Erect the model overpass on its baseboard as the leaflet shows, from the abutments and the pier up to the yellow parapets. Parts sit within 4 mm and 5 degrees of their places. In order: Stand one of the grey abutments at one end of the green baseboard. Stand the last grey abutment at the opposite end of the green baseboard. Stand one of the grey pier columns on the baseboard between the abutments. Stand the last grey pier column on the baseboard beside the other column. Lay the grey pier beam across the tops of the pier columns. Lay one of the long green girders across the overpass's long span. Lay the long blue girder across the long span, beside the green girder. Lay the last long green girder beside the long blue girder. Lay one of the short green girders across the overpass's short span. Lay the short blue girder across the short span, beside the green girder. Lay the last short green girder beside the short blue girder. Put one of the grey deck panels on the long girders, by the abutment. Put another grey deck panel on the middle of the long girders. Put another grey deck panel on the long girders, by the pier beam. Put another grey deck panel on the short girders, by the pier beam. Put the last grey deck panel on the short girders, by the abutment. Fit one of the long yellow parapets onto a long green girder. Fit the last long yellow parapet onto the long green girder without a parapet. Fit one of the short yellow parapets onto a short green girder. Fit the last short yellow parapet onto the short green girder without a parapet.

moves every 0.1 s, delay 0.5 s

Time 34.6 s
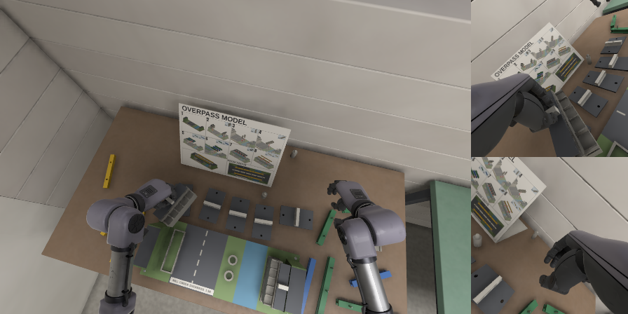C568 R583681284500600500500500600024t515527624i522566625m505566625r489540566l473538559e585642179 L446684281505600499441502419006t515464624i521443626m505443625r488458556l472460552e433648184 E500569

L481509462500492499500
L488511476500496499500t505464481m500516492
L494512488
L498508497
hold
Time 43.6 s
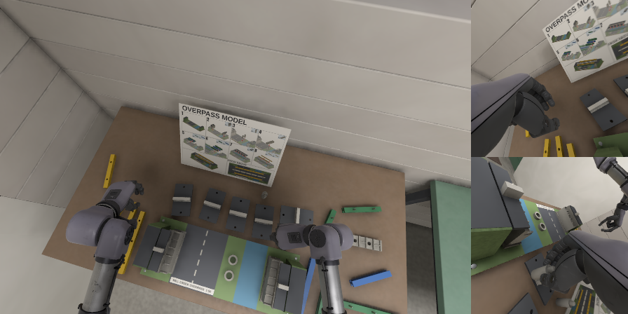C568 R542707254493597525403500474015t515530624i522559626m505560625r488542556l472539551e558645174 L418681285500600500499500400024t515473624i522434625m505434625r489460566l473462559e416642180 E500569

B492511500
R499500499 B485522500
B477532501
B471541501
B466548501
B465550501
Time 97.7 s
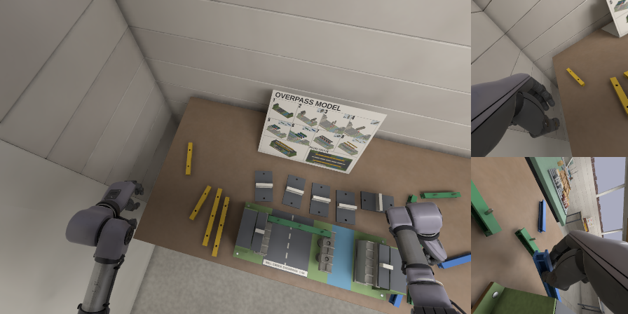C569 R654708238482587454593499462007t514535624i521555625m505560626r489540561l473538555e601635205 L412681283500600500499500400024t515473624i522434625m505434625r489460566l473462559e409641178 E500569

hold
hold
R500491501499496500500
R498482502498492500500
R490475507497487499500m500485492r500501500l500501499
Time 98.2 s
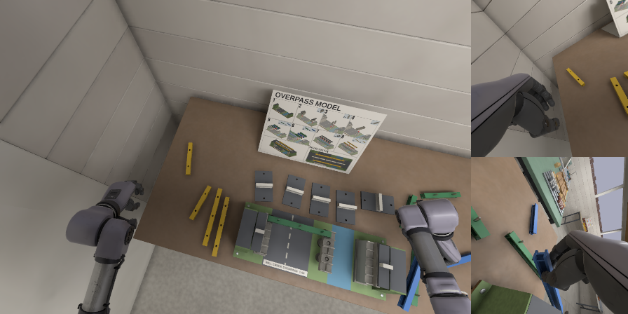C569 R654699238481587454593500462007t514535624i521555625m505560626r488541557l473539553e608629199 L412681283500600500499500400024t515473624i522434625m505434625r489460566l473462559e409641178 E500569

R481475514496484499500
R473483520496482498500
R469493522496483498500
R465498524496482498500
R465499525496482497500
R465499524496483497500
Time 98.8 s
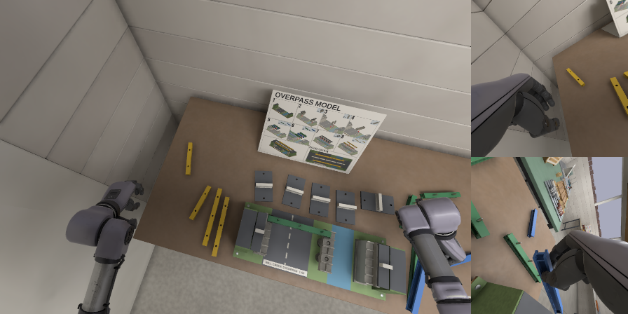C569 R652692240487586450596498472007t514535624i521555625m505560626r488542556l472540551e610626195 L412681283500600500500500400024t515473624i522434625m505434625r489460566l473462559e409641178 E500569

R465500524497483497500
R465500524497482497500
R466500523497482496500
R466500523498482496500
R465501523498482496500t503519493m500484491
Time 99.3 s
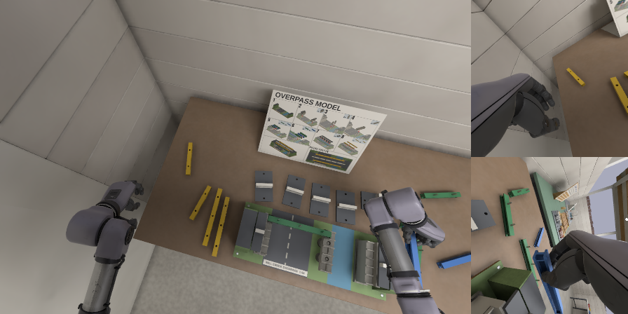C569 R638687250507582444600494503007t515535624i521555625m505560626r488543556l472540551e594639197 L412681283500600500500500400024t515473624i522434625m505434625r489460566l473462559e410641178 E500569

R466501522498483496500
R466502523498482496500
R467504522499482496500
R469506520500483496500
R476511514500486497500
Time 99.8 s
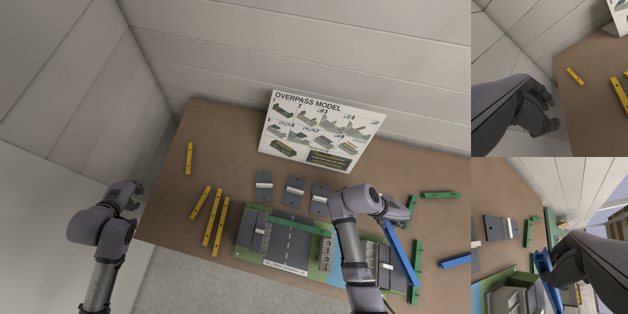C569 R619686264533578446592488538007t515535624i521555625m505560626r488543556l472540551e571649200 L412681283500600500500500400024t515473624i522434625m505434625r489460566l473462559e410642178 E500569

R486514508500489498500
R495510503500494499500
hold
hold
R500500500
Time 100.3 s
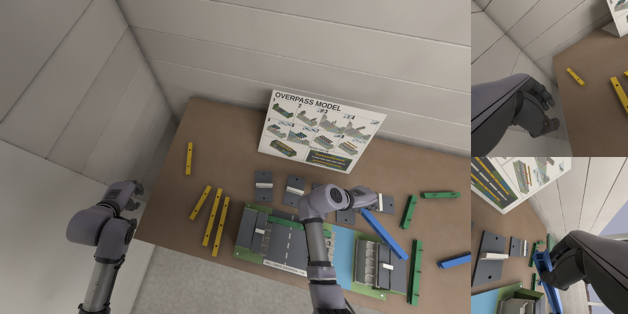C569 R602687277554573458573483566007t515535624i521555625m505560625r488543556l472540551e550651200 L412681283500600500500500400024t515473624i522434625m505434625r489460566l473462559e410642178 E500569

hold
Rt501519494i499492497
B499500501
B493503507
B483507519
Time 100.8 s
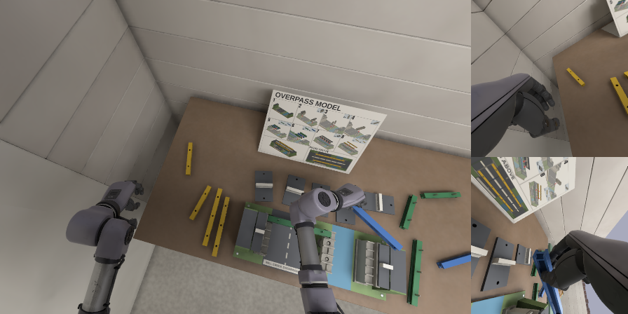C569 R598691279560571464566482573007t516535624i521555625m505560625r488543556l472540551e547651199 L412681283500600500500500400024t515473624i522434625m505434625r489460566l473462559e409641178 E500569

B472512533
B461516546
B452519557
B445521565
Rm500484491 B441522569
B439522571
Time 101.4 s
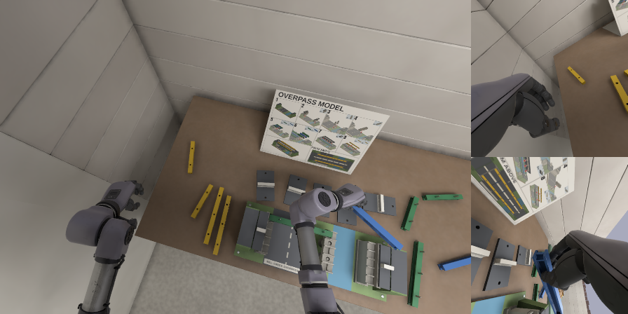C569 R598693278560572464566482573007t515535624i521555625m505560625r488543556l472540551e546653197 L412683282500600500499500400024t515473624i522434625m505434625r489460566l473462559e409644176 E500569

B441521569
B444520565
B449519560
B457517551
B468513539
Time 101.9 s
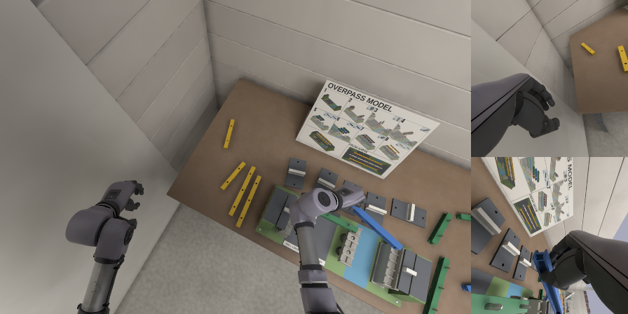C568 R602692282560571463566482572007t515535624i521555625m505560625r488543556l472540551e549652199 L416682286500600500499500400024t515473624i522434625m505434625r489460566l473462559e412642175 E500569

B479508526
B490504512
hold
hold
hold
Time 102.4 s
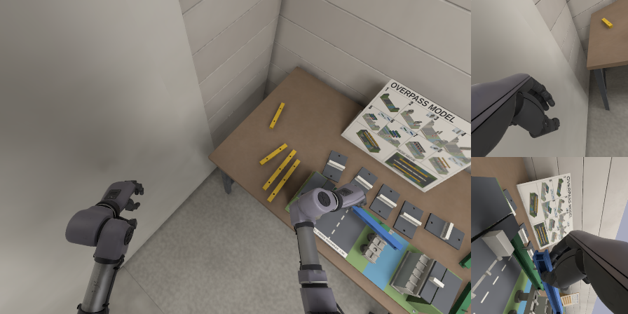C569 R597692281561571465564482575007t515535624i521555625m505560625r488543556l472540551e548651200 L411681280500600500502500400024t515473624i522434625m505434625r489460566l473462559e411641175 E500569

hold
hold
hold
R500509500499498501500
R500518500499496501500
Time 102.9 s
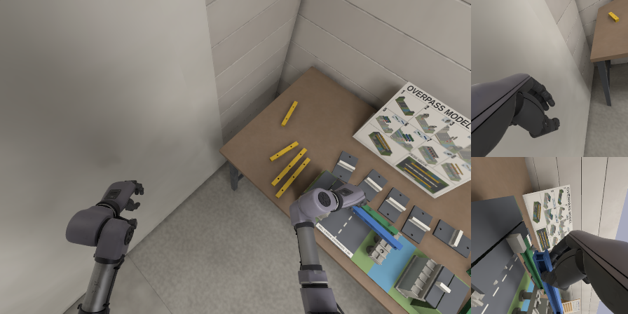C569 R604694278559572463567482572007t515535624i521555625m505560625r488543556l472540551e552653198 L418683283500600500499500400024t515473624i522434625m505434625r489460566l473462559e415644178 E500569

R500520500499495501500
R500516500499496501500
R500509500t502518494i500493497
hold
hold
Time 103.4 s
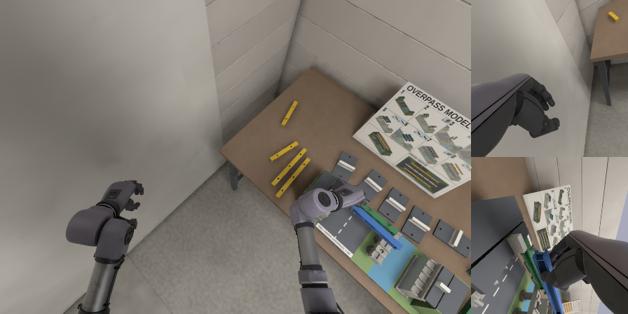C569 R604695278559572463566483573007t515535624i521555625m505560625r488543556l472540551e552653197 L418683283500600500499500400024t515473624i522434625m505434625r489460566l473462559e415644178 E500569

hold
R500499500500499500500
hold
R500500500500500500500
hold
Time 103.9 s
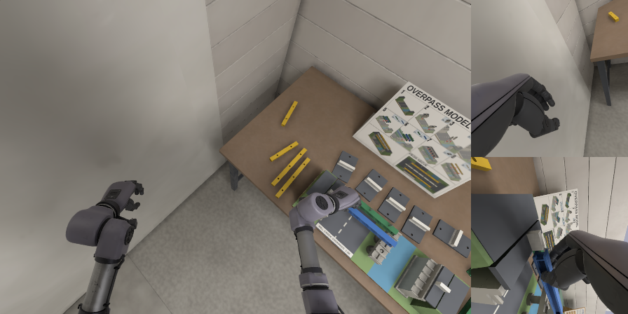C569 R604702278560572466562484577007t515535624i521555625m505560625r488543556l472540551e553653197 L418683283500600500499500400024t515473624i522434625m505434625r489460566l473462559e415644178 E500569

hold
hold
hold
hold
R500500501
hold
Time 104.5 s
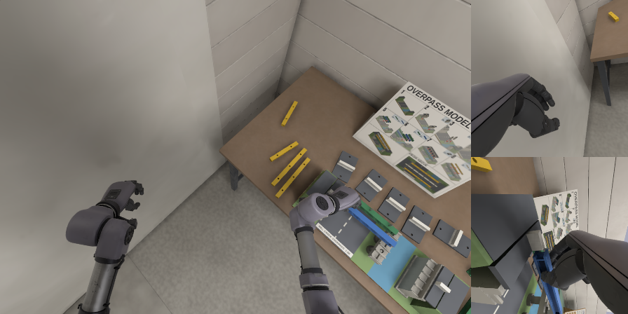C569 R604702278560572466562484577007t515535624i521555625m505560625r488543556l472540551e553653196 L418683283500600500499500400024t515473624i522434625m505434625r489460566l473462559e415644178 E500569

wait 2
R501504500499501499500
R501509501499502499500
R500510501
R500509501
R499508500
R499508501t500518494i500494498
R499508501
R500508500
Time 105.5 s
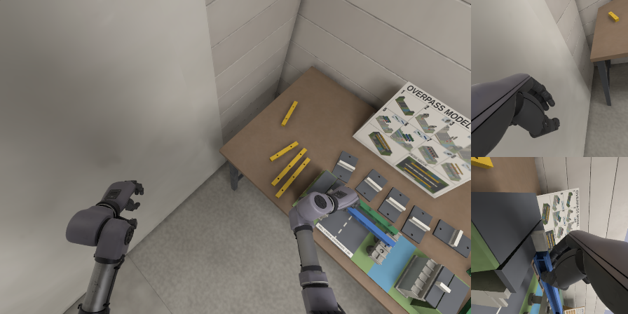C569 R604704278560572465563484576007t515535624i521555625m505560625r488543556l472540551e554653198 L418683283500600500499500400024t515473624i522434625m505434625r489460566l473462559e415644178 E500569

R500505500
hold
hold
hold
hold
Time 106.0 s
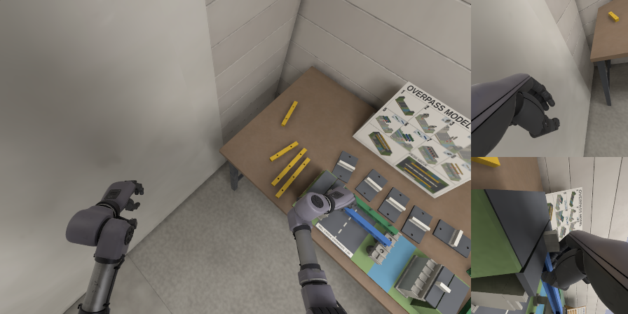C569 R604709279560572465563484576007t515535624i521555625m505560625r488543556l472540551e554654200 L418683283500600500499500400024t515473624i522434625m505434625r489460566l473462559e415644178 E500569

R500500500t501509498i500497499m500491496
R500501500t499500500i500499500m500499500
Rt500499500i500501500m500501500
R500502500
R500501500t500500499i500502500m500501500
Rt500499500m500501500
R500500500t500495499i501507500m500505499
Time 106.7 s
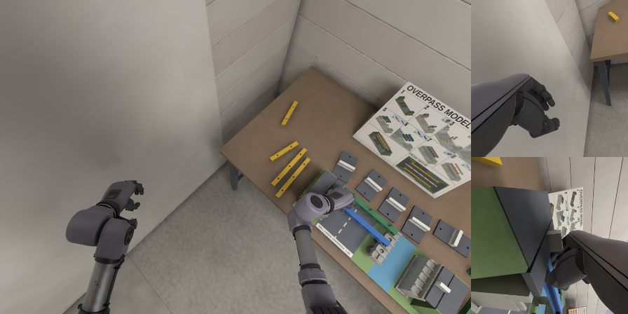C569 R604710279560572465563484576008t515534624i521555625m505560626r488543556l472540551e554654200 L418683283500600500499500400024t515473624i522434625m505434625r489460566l473462559e415644178 E500569

R500498500t501491500i501514500m500508499r500498504l500499504
R500490500t501488500i502518500m500508500r500499505
R500481499501499501500t501493500i501510500m500505500r500499505l500499504
R497478499503494506500t500498500i500502500r500499506l500499504
R494478499504489510500i500498501l500499504
R492480499505487511500r500499504l500499504
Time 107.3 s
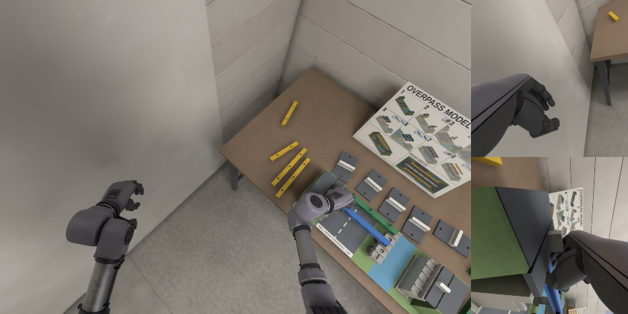C569 R604710279560572465563484576013t514532624i521557625m505563626r488543556l472540551e554654200 L418683283500600500499500400024t515473624i522434625m505434625r489460566l473462559e415644178 E500569

R489482500505487512500
R487483501505487513500
R488483501504487513500
R489483501503487513500
R488483501503487513500
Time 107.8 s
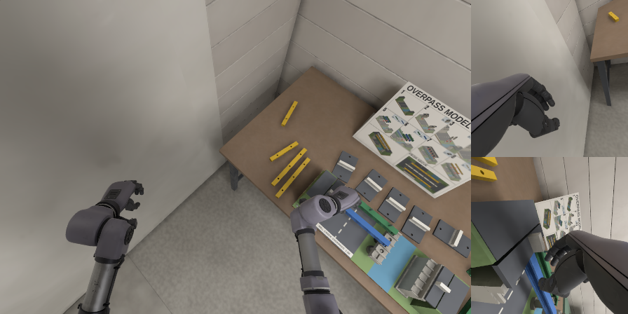C569 R602701279557577472558486581033t515522624i523571625m505571625r489541564l473539557e554653193 L418683283500600500499500400024t515473624i522434625m505434625r489460566l473462559e415644178 E500569

R488484501502488514500
R488484501501487514500
R488483502500487514500
R488484502500487514500
R486485502499487514500
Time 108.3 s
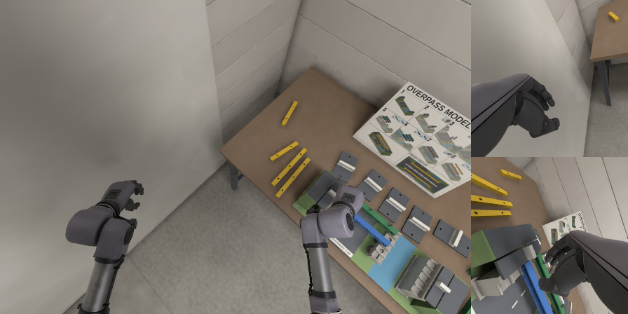C569 R596692280541591491539491592033t515523624i523571626m505571625r489540566l473538559e556651182 L418683283500600500499500400024t515473624i522434625m505434625r489460566l473462559e414644178 E500569

R487488502498487514500
R491497502498490512500
R496504501498492509500
R498506500499496505500
hold
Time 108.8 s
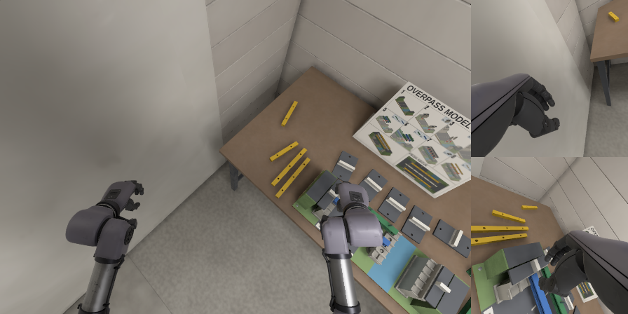C569 R588684281518598501518496598033t515523624i523571626m505571625r489540566l473538559e569648177 L418683283500600500499500400024t515473624i522434625m505434625r489460566l473462559e414644178 E500569

R500501500500500501500
hold
hold
B500499499
B500497496
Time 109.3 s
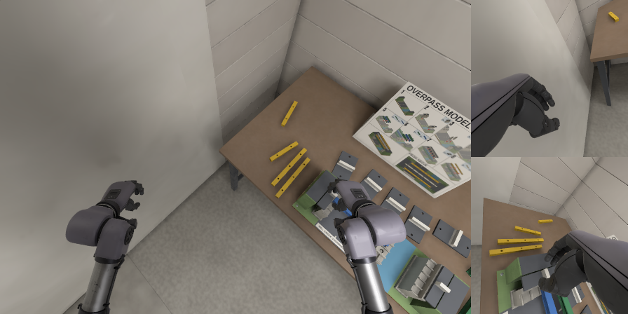C569 R583682282501600500501500600033t515523624i523571626m505571625r489540566l473538559e584644177 L418683283500600500499500400024t515473624i522434625m505434625r489460566l473462559e414644178 E500569

B500492489
B500486481
B500480473
B499475466
B498470458
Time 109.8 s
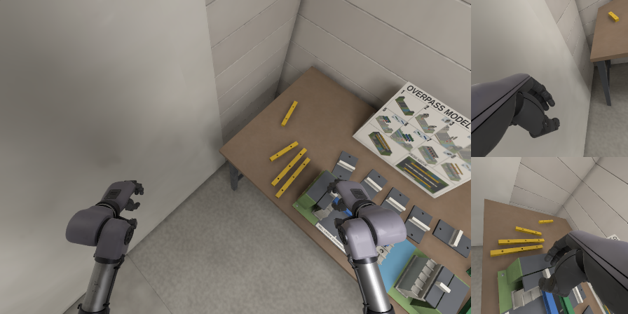C569 R583683282500600500501500600033t515523624i523571626m505571625r489540566l473538559e585643177 L418683283500600500499500400024t515473624i522434625m505434625r489460566l473462559e415644178 E500569

B498465451
B498460445
B497456439
B496452433
B496449429
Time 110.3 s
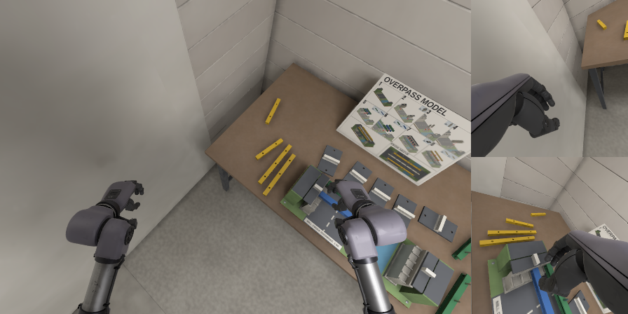C569 R586679282500600500501500600033t515523624i523571626m505571625r489540566l473538559e589640177 L421680284500600500499500400024t515473624i522434625m505434625r489460566l473462559e418641179 E500569

R500500500 B496445424
B495443421
B495442420
B494440416
B494439415
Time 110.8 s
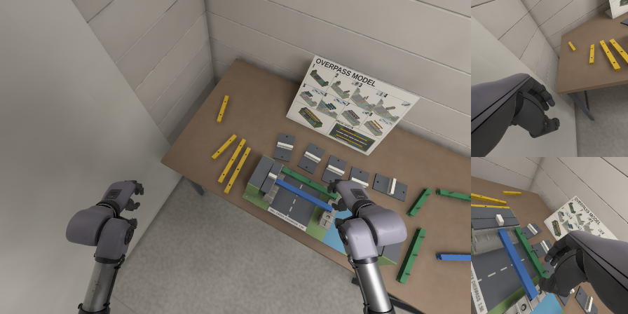C569 R587680284500600500503500600033t515523624i523571626m505571625r489540566l473538559e586641179 L422681290500600500496500400024t515473624i522434625m505434625r489460566l473462559e416642185 E500569

B495440416
B495440416
B495441419
B495441419
B495445424
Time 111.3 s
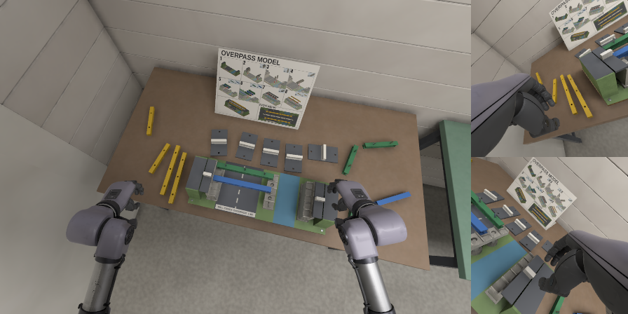C568 R590682281499600500504500600033t515523624i523571626m505571625r489540566l473538559e589643176 L425682288500600500495500400024t515473624i522434625m505434625r489460566l473462559e419643183 E500569

B495447425
B496451431
B497455437
B497458442
B498462447
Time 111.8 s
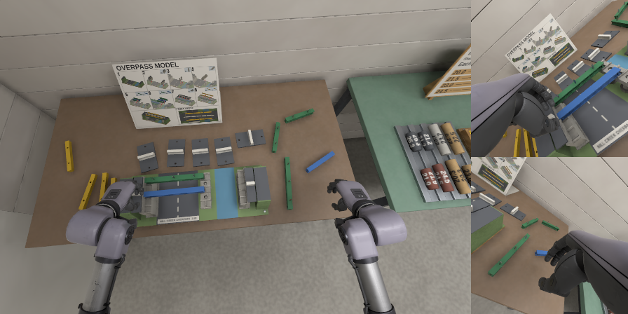C569 R588682281500600500504500600033t515523624i523571626m505571625r489540566l473538559e587643176 L423684287500600500496500400024t515473624i522434625m505434625r489460566l473462559e416644183 E500569

B498466453
B499471460
B499477468
B500483475
B500488484
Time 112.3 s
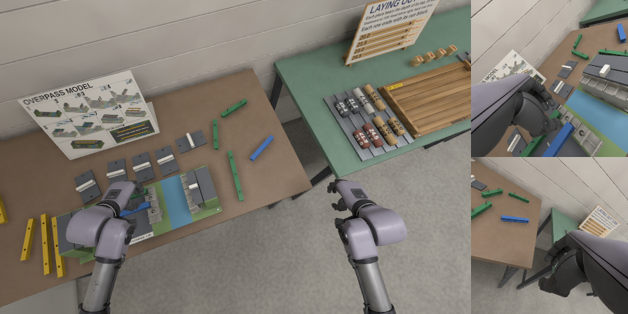C569 R584682284499600500499500600033t515523624i523571626m505571625r489540566l473538559e590643177 L420683283500600500500500400024t515473624i522434625m505434625r489460566l473462559e419644180 E500569

B500494492
hold
hold
hold
hold
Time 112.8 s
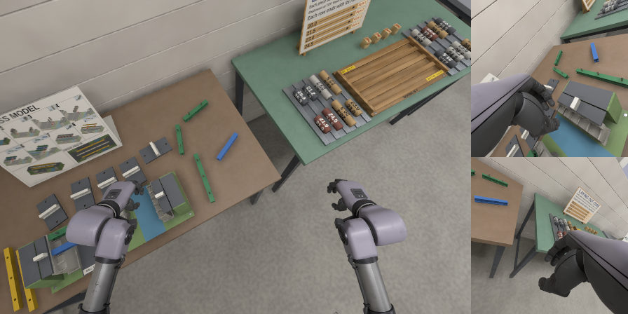C568 R587680289500600500500500600033t515523624i523571626m505571625r489540566l473538559e590640184 L422680289500600500499500400024t515473624i522434625m505434625r489460566l473462559e419641184 E500569

L501501501500501500500t500502500i500498500m500499500
L507503505500504500500t500505500i500495500m500495500
L514507510500509500500t500508500i501492500m500492500
L521511515500514500500t500509500i501491500m500491500
L526513519500517500500
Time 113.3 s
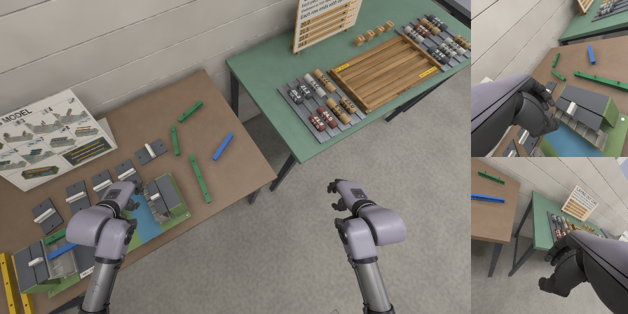C569 R583681283500600500500500600033t515523624i523571626m505571625r489540566l473538559e586642178 L418682283500600500500500400024t515473624i522434625m505434625r489460566l473462559e416642178 E500569

L528514520500519500500
L529514521500519500500
L528514521500519500500
L528514521500519499500
L528514520500519499500
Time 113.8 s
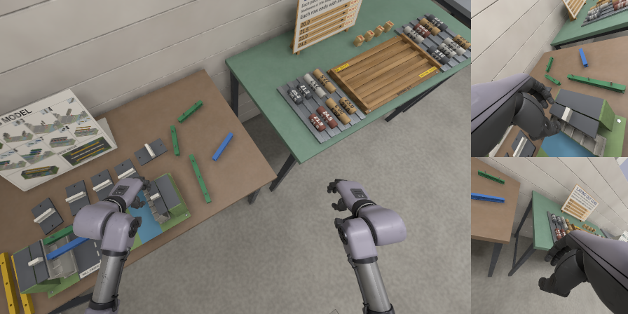C569 R583681283500600500500500600033t515523624i523571626m505571625r489540566l473538559e586642178 L424685287500600500487500401038t515480624i523427625m505426625r489460566l473462559e422646183 E500569

L528514520500519500500
L528515520500519500500
L528517520500519500500
L526518519500518500500
L525520518500518500500
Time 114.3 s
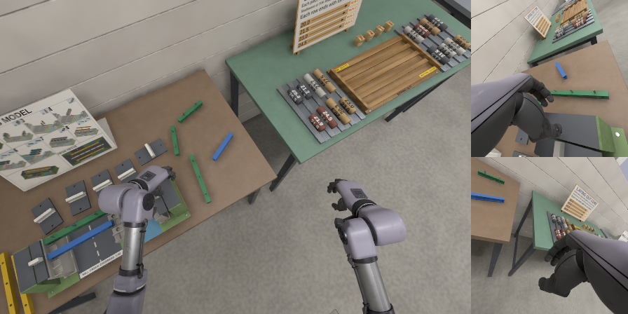C569 R583681283500600500500500600033t515523624i523571626m505571625r489540566l473538559e586642178 L439693298500600500453500412045t515483624i523423625m505423625r489460566l473462559e436652199 E500569

L522524516501519500500
L518527513501518500500
L510526507500515500500
L504521503500512500500
L500512500
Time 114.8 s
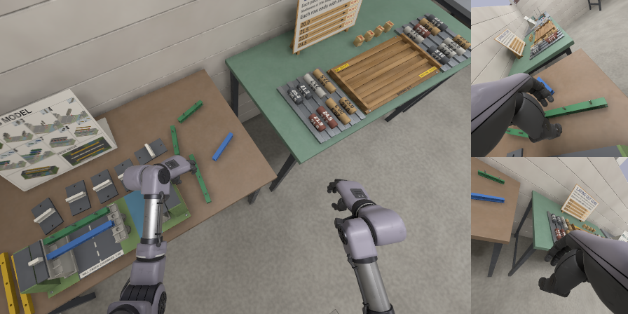C569 R583681283500600500500500600033t515523624i523571626m505571625r489540566l473538559e586642178 L454702309500600500425500433045t515483624i523423625m505423625r489460566l473462559e446652216 E500569

L499504500500502500500
hold
hold
hold
hold
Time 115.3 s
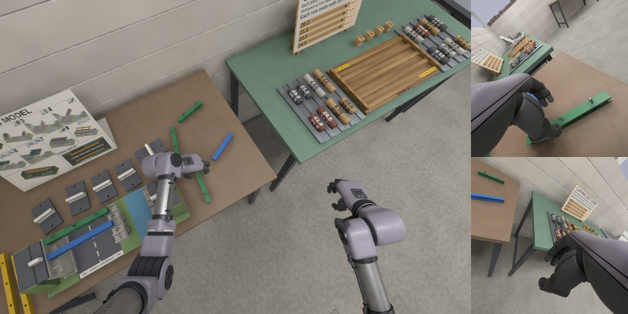C569 R583681283500600500500500600033t515523624i523571626m505571625r489540566l473538559e586642178 L462715315500600500409500459045t515483624i523423625m505423625r489460566l473462559e448649230 E500569

L500509499t500496500i500503500m500503500
L499518499t500495500i500504500m500505500
L499522500
L500522500t500496500i500504500m500505500
L500517499t500497500i500504500m500505500
L500511500t500497500m500505500
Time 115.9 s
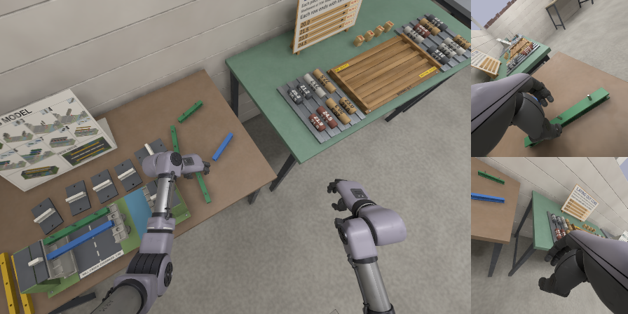C569 R583681283500600500500500600033t515523624i523571626m505571625r489540566l473538559e586642178 L462716315500600500408500461045t515483624i523423625m505423625r489460566l473462559e448649231 E500569

L500507501t500497500i500504500m500505500
L500506500t500497500i500504500m500505500
L500504499t500497500m500505500
Lt500497500i500504500m500505500
Lt500497500i500504500m500505500
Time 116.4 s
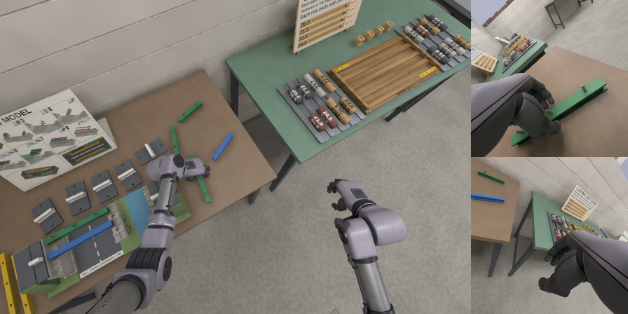C569 R583681283500600500500500600033t515523624i523571626m505571625r489540566l473538559e586642178 L461726314500600500408500461033t515477624i523429625m505430625r489460566l473462559e447647234 E500569

Lt500496500m500505500
Li500504500m500505500
Lt500496500i500504500m500505500
Lt500496500m500501500
L500497500500499500500t500501500i500504500
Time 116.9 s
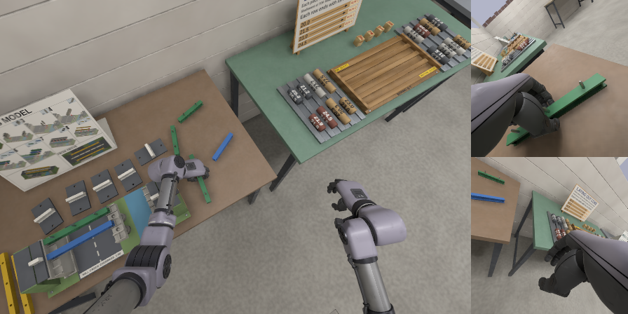C569 R583682281500600500502500600033t515523624i523571626m505571625r489540566l473538559e584642176 L462729314500600500407500462022t515473624i522434625m505438625r489460566l473462559e446647235 E500569

L500486500500497500500i500504500m500500499
L500473500500495499500t500496499i500501500m500504499
L500459500501490499500t501485496i500503498m500507497r500500498l500500499
L499449497501485499500t502477493i500506497m500510496r500500497l500500497
L496448490501483498500t502478493i499509497m500510495
